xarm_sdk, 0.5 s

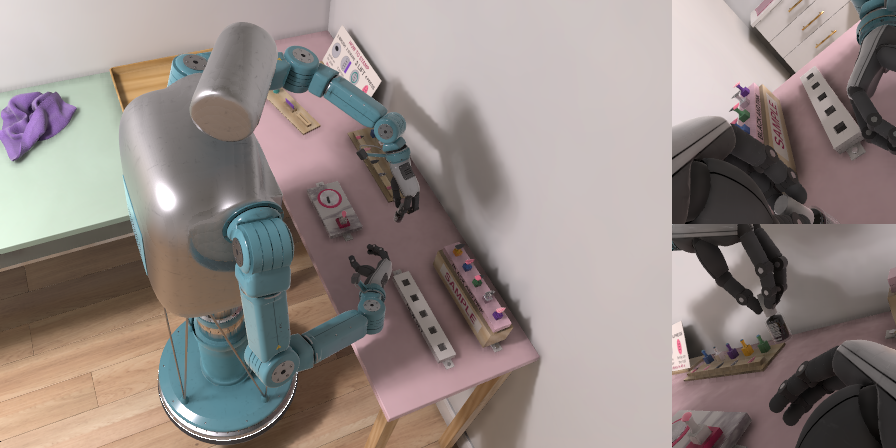R 378 -91 853, -13 92 -38, 99 14 0, 43, tips 15 18 124, 24 76 126, 7 75 125. L 512 -31 931, 1 -7 -100, -19 98 -7, 7, tips 16 -37 124, 24 -58 125, 6 -59 125. Base. Camera -157 -846 2213, 30 51 -80, 91 -40 9
right.set_servo_cartesian([378.0, -91.1, 852.7, 179.7, -67.8, 98.3])
right.set_gripper_position(377)
right.move_thumb(15.2, 17.7, 124.5)
right.move_index(23.7, 75.5, 125.9)
right.move_middle(6.6, 75.1, 125.3)
left.set_servo_cartesian([511.9, -31.1, 931.5, -176.1, -0.1, -168.9])
left.set_gripper_position(60)
left.move_thumb(15.6, -36.7, 123.9)
left.move_index(24.2, -58.1, 125.2)
left.move_middle(6.0, -58.8, 125.0)
base.move(0.0, 0.0, 0.0)

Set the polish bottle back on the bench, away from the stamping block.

right.set_servo_cartesian([378.1, -91.1, 852.8, 179.7, -67.8, 98.3])
right.set_gripper_position(376)
right.move_thumb(15.4, 17.4, 124.5)
right.move_index(23.6, 76.3, 125.8)
right.move_middle(6.6, 75.2, 125.3)
left.set_servo_cartesian([592.1, -29.3, 893.5, -176.2, 0.2, -130.1])
left.set_gripper_position(0)
left.move_thumb(16.5, -50.4, 118.9)
left.move_index(22.8, -51.5, 123.0)
left.move_middle(5.7, -51.9, 122.2)
base.move(-0.2, 0.0, 0.0)
